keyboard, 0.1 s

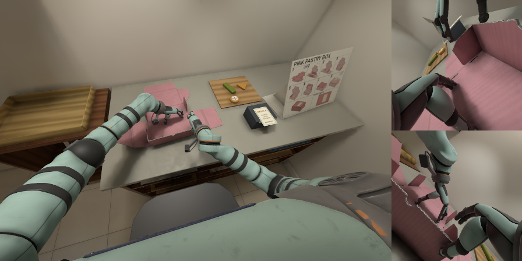R -9 515 359, -15 89 44, -29 -46 84, 59, tips 13 4 105, 18 75 105, 3 76 105. L -108 585 438, 2 100 2, -88 3 -47, 81, tips 13 10 102, 18 -90 104, 3 -91 105. Base. Head -14 53. Camera 1398, 2 84 53, 100 -2 0

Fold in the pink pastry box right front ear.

R> a1 r8 w4 L> a2 r8 s1
